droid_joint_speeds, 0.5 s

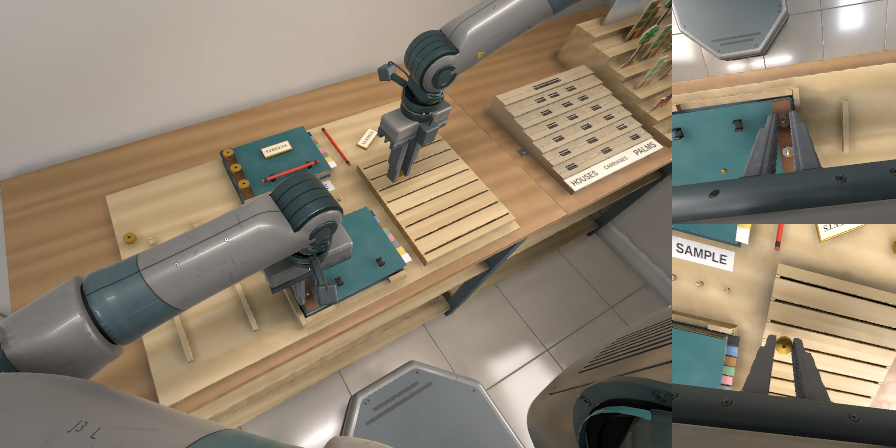R joints 98 21 -122 104 -90 60 -104, 560 -83 99, 0 0 -100, 8 -100 0, 23. L joints 63 48 -86 134 66 -90 85, 412 206 77, 0 0 -100, 0 100 0, 17. Torso joints 789. Base. Camera 190 310 695, 45 -30 -84, -47 -88 6

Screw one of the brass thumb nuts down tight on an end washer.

[0.00, 0.00, 0.00, 0.00, 0.00, 0.00, 0.00, 1.00, 0.00, 0.00, 0.00, 0.00, 0.00, 0.00, -0.02, 0.75, 0.000, 0.000, 0.000, 0.000]
